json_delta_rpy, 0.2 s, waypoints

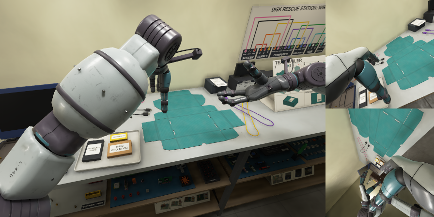R 703 -28 326, 10 92 37, 21 35 -91, 119, tips 21 -14 152, 30 130 154, 6 130 154. L 741 236 278, 0 0 -100, -100 0 0, 119, tips 22 14 152, 30 -130 154, 6 -130 154. Base. Camera 249 325 586, 80 -16 -58, -21 -98 -2

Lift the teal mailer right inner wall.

{"right": {"position": {"x": 47.0, "y": -19.5, "z": 15.9}, "rotation": {"roll": 16.7, "pitch": 24.1, "yaw": -6.6}, "thumb": {"thumb_x": -0.2, "thumb_y": 0.1, "thumb_z": 0.0}, "index": {"index_x": 0.1, "index_y": -0.1, "index_z": 0.0}, "middle": {"middle_x": -0.1, "middle_y": -0.1, "middle_z": 0.0}}, "left": {"position": {"x": 0.0, "y": -0.1, "z": -0.1}}}
